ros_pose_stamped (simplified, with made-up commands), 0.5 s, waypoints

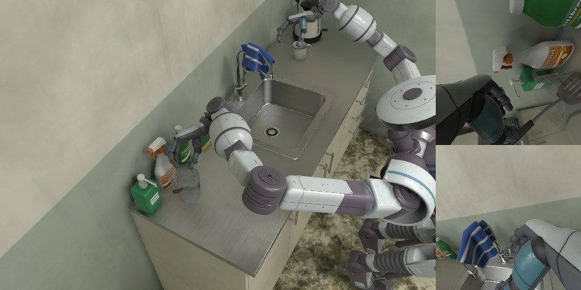R 777 -448 315, 1 73 -68, 100 -2 -1, 81, tips 21 7 153, 30 108 154, 6 108 154. L 821 416 253, -28 80 -53, -94 -34 -2, 35, tips 22 -28 154, 30 -84 155, 6 -83 154. Camera 120 1133 1397, 40 -55 -73, -85 -52 -8
right_pose: {position: {x: 0.7771, y: -0.4485, z: 0.3148}, orientation: {x: -0.654, y: -0.642, z: -0.283, w: 0.282}}
right_gripper: {position: 0.0806}
right_thumb: {thumb_x: 0.0211, thumb_y: 0.0073, thumb_z: 0.1533}
right_index: {index_x: 0.0301, index_y: 0.1082, index_z: 0.1544}
right_middle: {middle_x: 0.0058, middle_y: 0.1084, middle_z: 0.1543}
left_pose: {position: {x: 0.8205, y: 0.4162, z: 0.2534}, orientation: {x: -0.718, y: 0.498, z: 0.395, w: 0.285}}
left_gripper: {position: 0.0346}
left_thumb: {thumb_x: 0.0218, thumb_y: -0.0284, thumb_z: 0.1536}
left_index: {index_x: 0.0304, index_y: -0.0842, index_z: 0.1551}
left_middle: {middle_x: 0.0061, middle_y: -0.0826, middle_z: 0.1543}

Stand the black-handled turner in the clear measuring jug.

right_pose: {position: {x: 0.7760, y: -0.4482, z: 0.3157}, orientation: {x: -0.654, y: -0.642, z: -0.283, w: 0.282}}
right_gripper: {position: 0.0810}
right_thumb: {thumb_x: 0.0215, thumb_y: 0.0065, thumb_z: 0.1530}
right_index: {index_x: 0.0303, index_y: 0.1078, index_z: 0.1541}
right_middle: {middle_x: 0.0057, middle_y: 0.1081, middle_z: 0.1541}
left_pose: {position: {x: 0.7628, y: 0.3956, z: 0.2956}, orientation: {x: -0.718, y: 0.498, z: 0.395, w: 0.284}}
left_gripper: {position: 0.0708}
left_thumb: {thumb_x: 0.0212, thumb_y: -0.0096, thumb_z: 0.1534}
left_index: {index_x: 0.0300, index_y: -0.1031, index_z: 0.1550}
left_middle: {middle_x: 0.0060, middle_y: -0.1034, middle_z: 0.1547}
